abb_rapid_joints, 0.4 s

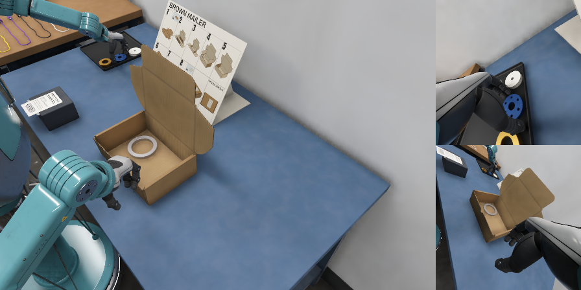R joints 2 49 13 130 75 -86 -21, 358 -298 998, 1 0 -100, 64 77 0, 43, tips 15 18 125, 21 76 125, 4 76 125. L joints 39 65 -59 78 30 -50 81, 480 554 819, 2 1 -100, -69 -72 -2, 63, tips 15 -5 124, 21 -83 126, 4 -82 126. Torso joints 356. Base. Camera 390 -754 1597, 26 63 -73, 92 -38 0
T_ROB_R: MoveAbsJ [2.1,49.1,13.2,130.4,74.7,-86.4,-20.7], vmax, fine, tool0;
T_ROB_R: g_MoveTo 42.6;
T_ROB_R: Set_thumb [14.9,18.3,124.8];
T_ROB_R: Set_index [20.8,75.9,125.4];
T_ROB_R: Set_middle [4.3,75.8,125.2];
T_ROB_L: MoveAbsJ [38.7,65.3,-59.4,77.9,30.4,-49.5,81.0], vmax, fine, tool0;
T_ROB_L: g_MoveTo 62.7;
T_ROB_L: Set_thumb [14.9,-5.0,124.2];
T_ROB_L: Set_index [21.1,-83.5,125.6];
T_ROB_L: Set_middle [4.1,-81.8,125.7];
Set_torso [355.7];
Set_base [0.0,0.0,0.0];

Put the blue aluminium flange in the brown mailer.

T_ROB_R: MoveAbsJ [2.3,49.1,13.0,130.4,74.6,-86.4,-20.6], vmax, fine, tool0;
T_ROB_R: g_MoveTo 43.0;
T_ROB_R: Set_thumb [14.9,18.1,124.8];
T_ROB_R: Set_index [20.8,75.8,125.4];
T_ROB_R: Set_middle [4.1,76.6,125.1];
T_ROB_L: MoveAbsJ [38.6,65.1,-59.4,77.7,29.8,-49.4,81.4], vmax, fine, tool0;
T_ROB_L: g_MoveTo 39.1;
T_ROB_L: Set_thumb [14.9,-11.8,125.1];
T_ROB_L: Set_index [21.1,-75.8,125.6];
T_ROB_L: Set_middle [4.1,-72.6,125.8];
Set_base [0.0,-0.1,0.0];
